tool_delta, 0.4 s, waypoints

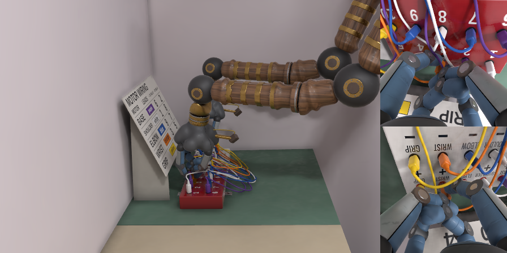R 10 531 1751, -21 97 -16, -76 -26 -59, 0, tips 0 19 148, 14 1 178, 0 -24 111, -13 1 178. L -26 532 1466, -16 97 21, 59 26 -76, 0, tips 0 -19 146, 16 0 179, 0 24 111, -12 0 178. Base. Camera 600, -2 25 97, 100 6 0

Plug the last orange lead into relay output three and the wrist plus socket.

R500495506500500500501t500502500i493499497m500498502r507499496 L501503505500500500501t500498500i498501500m500502502r503501499 B500500500
